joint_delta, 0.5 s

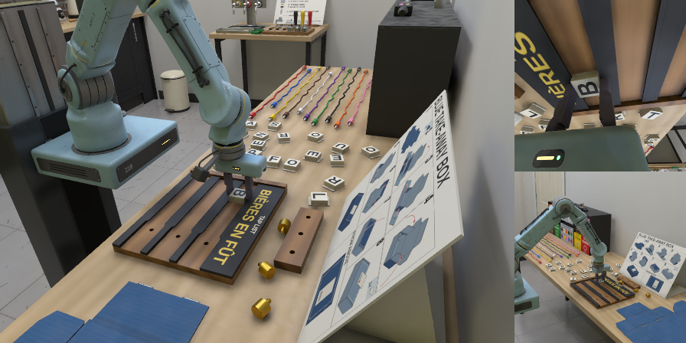R joints 19 41 6 108 -17 37 -108, 542 -124 37, 0 0 -100, -100 0 0, 35. Torso joints 511. Base. Camera 868 -736 473, -34 80 -49, 93 38 -4

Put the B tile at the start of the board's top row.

R449492499521505489552465 B500500500
